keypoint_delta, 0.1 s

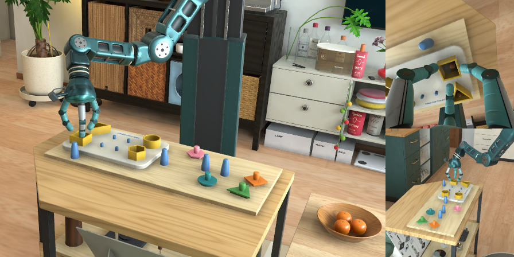R -303 573 1356, 0 100 0, -30 0 95, 50, tips 0 -35 153, 28 16 152, -28 16 152. Base. Camera 647, 3 38 93, 100 -7 0

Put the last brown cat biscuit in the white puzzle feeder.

R505484505494496459482503518t500484500i516509500m485509500 B500500500
